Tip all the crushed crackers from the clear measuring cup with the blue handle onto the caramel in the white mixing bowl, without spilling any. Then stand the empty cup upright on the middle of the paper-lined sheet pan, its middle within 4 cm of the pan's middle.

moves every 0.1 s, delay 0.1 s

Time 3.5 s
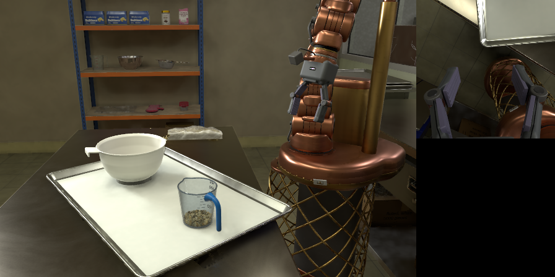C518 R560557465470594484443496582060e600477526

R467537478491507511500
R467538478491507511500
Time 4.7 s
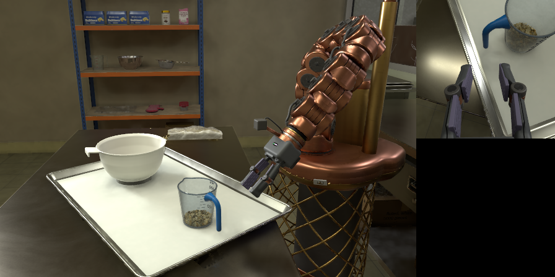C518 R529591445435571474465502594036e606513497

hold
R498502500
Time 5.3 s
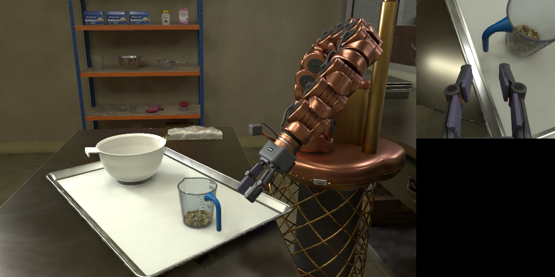C518 R523597443435571475465502594036e600518493

R470527487
R471526488
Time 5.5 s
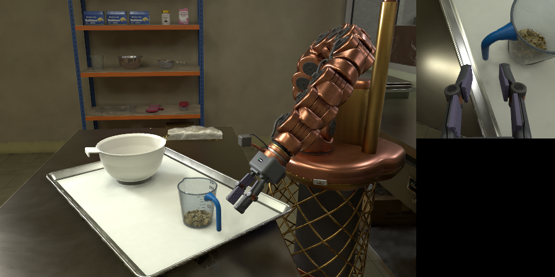C518 R517603440435572475465502594036e594523490

R474523490
R480516491
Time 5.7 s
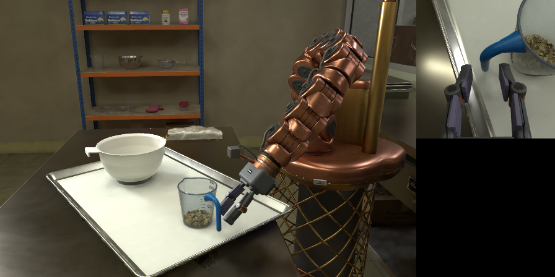C518 R511608438435572475466502594036e588528488

R487512495
R492507497
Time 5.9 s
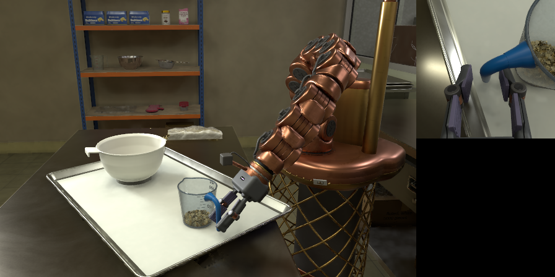C518 R508611437435572475465502594036e584530487

R496502497
R499500498
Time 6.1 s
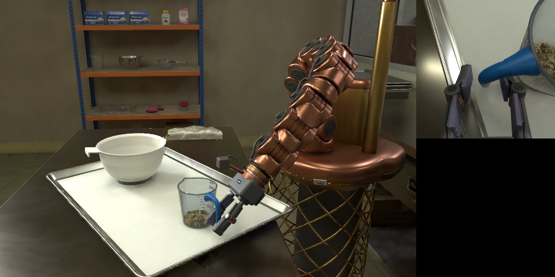C518 R507612437435571474465502594036e583531487

hold
R500499500499500500464
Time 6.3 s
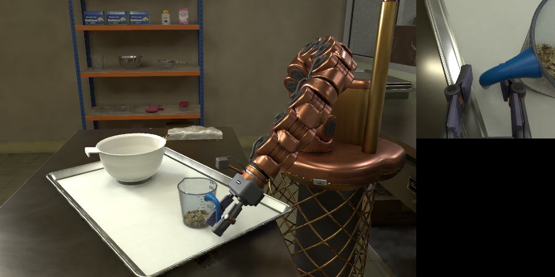C518 R507612436435571474465502594036e583531487

hold
hold
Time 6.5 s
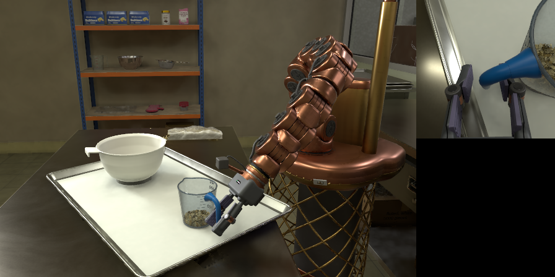C518 R507612436435571474465503594029e583531487

hold
hold
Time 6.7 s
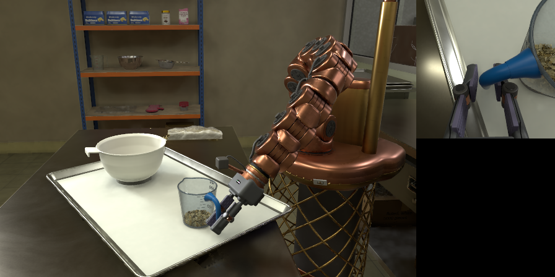C518 R507612436435571473465503594012e583531487

hold
hold
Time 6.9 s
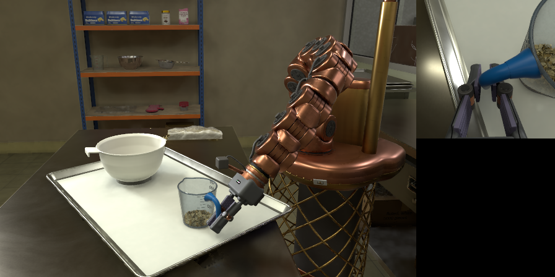C518 R507612436435571474465503594011e583531487

hold
hold
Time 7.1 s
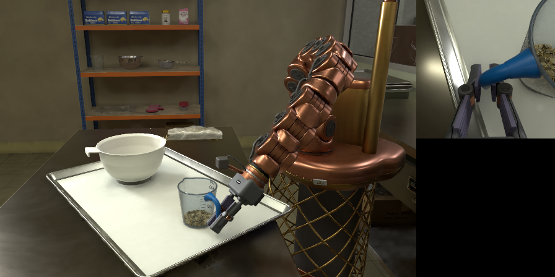C518 R507612436435571473465503594010e583531487

hold
R500493500
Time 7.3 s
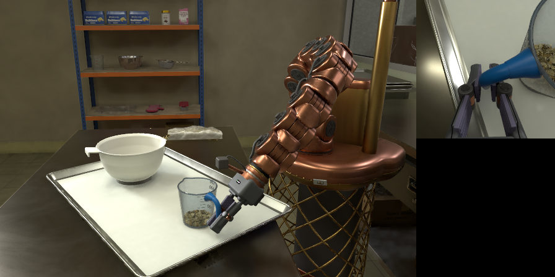C518 R507612436435571473465503594010e583531487

R499486501
R492479504498502498500
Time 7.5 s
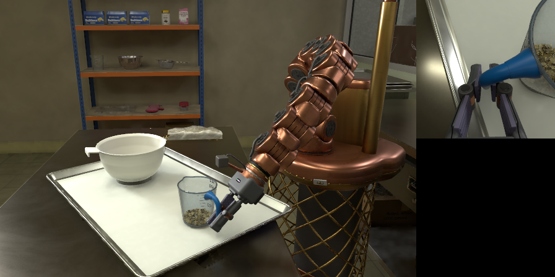C518 R507609437435571473465503594010e583529487

R483476508495504497500
R474472512492506495500
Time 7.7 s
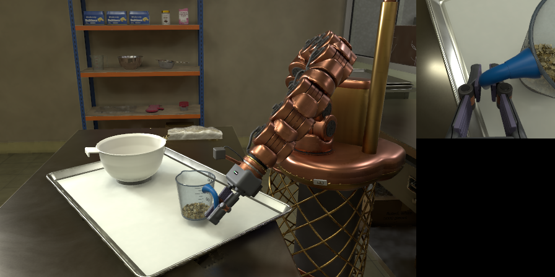C518 R504603438436572472468508594010e580523489

R468469515489508493500
R463467518487509492500
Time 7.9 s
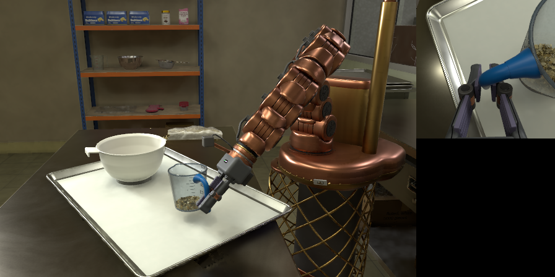C518 R497597441439573470474517595010e573516492

R460465519485510492500
R459464519485510493500
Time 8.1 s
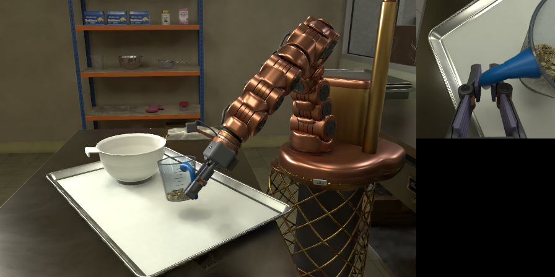C518 R488590445441574466482529594010e564509498

R458465519485510494500
R458467519485509495500
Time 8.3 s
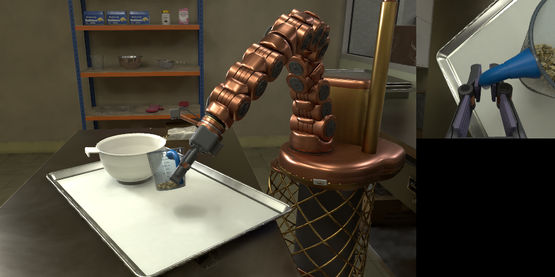C518 R480582449442572462491540591010e555504505

R458468521485509495500
R458469522485510496500
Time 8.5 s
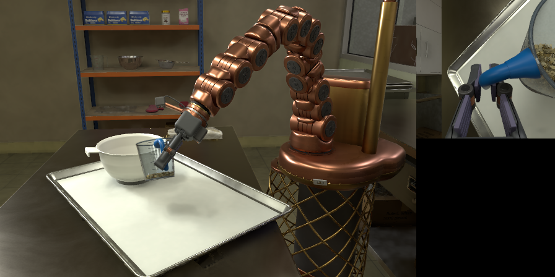C518 R470575454443570458498550586010e547500513

R458470522484510496500
R461472520484510496500
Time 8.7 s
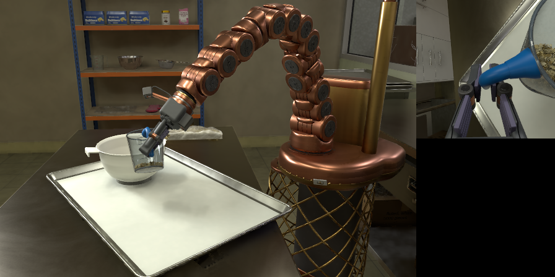C518 R461569458442567454506560580010e540498520

R464473519485509497500
R470478516488507499500
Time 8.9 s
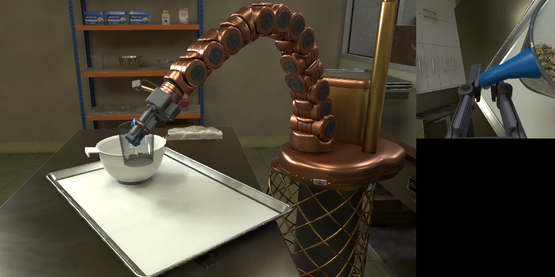C518 R454563462440563451513568572010e534497527

R477484513492505500500
R488492507496503500500
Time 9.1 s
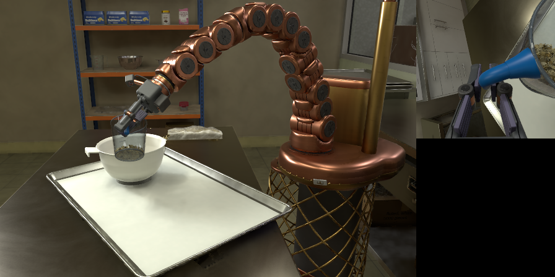C518 R448559465438560449516573566010e531497531

R497497503
hold
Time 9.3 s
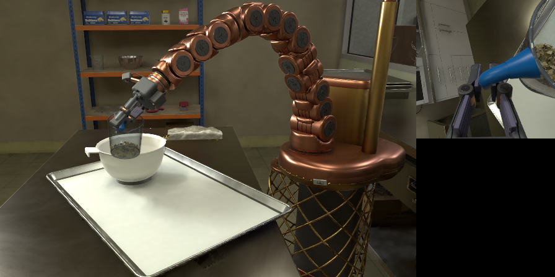C518 R447559466438559449517574565010e531497531

hold
hold
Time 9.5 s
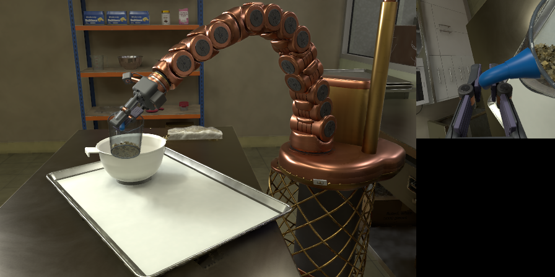C518 R447558466438559449517574565010e531497531

hold
hold
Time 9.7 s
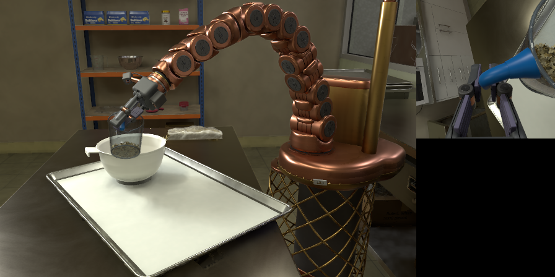C518 R447559466438559449517574565010e531497531

hold
R497497504497501499500
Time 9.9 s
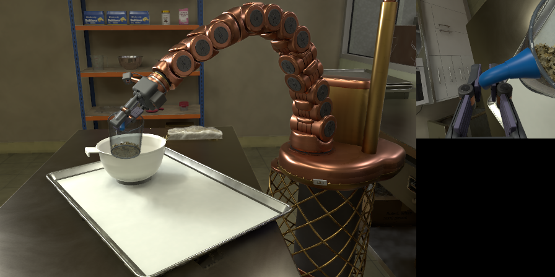C518 R447559466438559449517574565010e531497531

R493494509493503499500
R488491517488505499500
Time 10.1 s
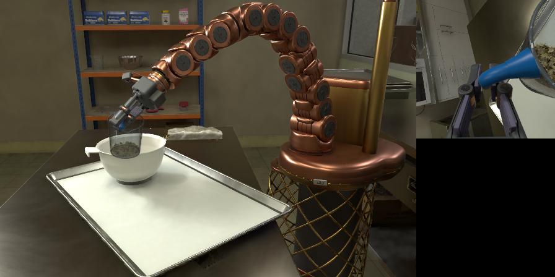C518 R446557468437558447519577561010e530496534

R486490522485506499500
R486489525483507499500
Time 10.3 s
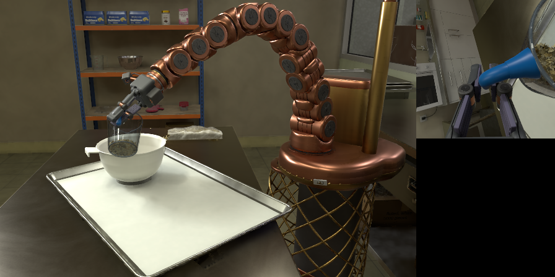C518 R443555473436552444522583551010e527497542

R487490525483507499500
R488491526483507500500
